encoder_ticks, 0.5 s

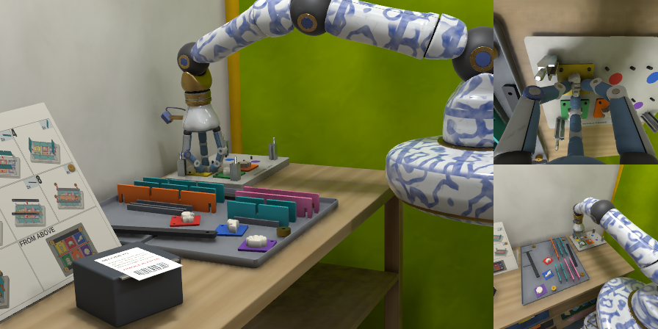R joints -13 69 -28 51 24 66 111, 677 -6 837, -2 -8 -100, -48 -87 8, 18, tips 0 -16 146, 16 8 146, -15 8 147. Torso joints 538. Base. Camera -255 1605 1286, 44 -86 -24, -89 -45 -4
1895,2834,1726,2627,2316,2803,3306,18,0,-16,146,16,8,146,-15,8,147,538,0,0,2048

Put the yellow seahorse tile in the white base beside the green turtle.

1895,2835,1726,2628,2316,2801,3307,28,0,-22,146,20,11,147,-19,10,147,538,0,0,2048
